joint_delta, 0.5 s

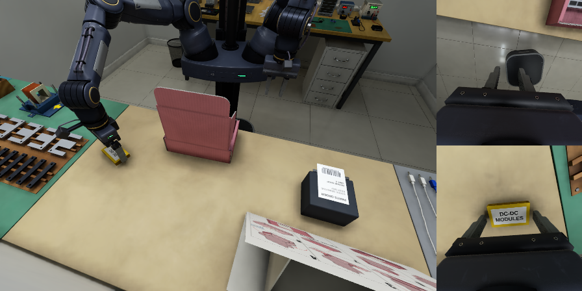R joints 31 64 31 53 -51 68 40, 613 -386 26, 0 0 -100, -60 -80 0, 104. L joints -15 25 -6 116 -25 46 19, 395 164 141, 0 0 -100, -17 -99 0, 40. Torso joints 530. Base. Camera 1015 -14 554, -64 -2 -76, -6 100 2

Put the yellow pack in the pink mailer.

R501511496496499491500497 B500500500
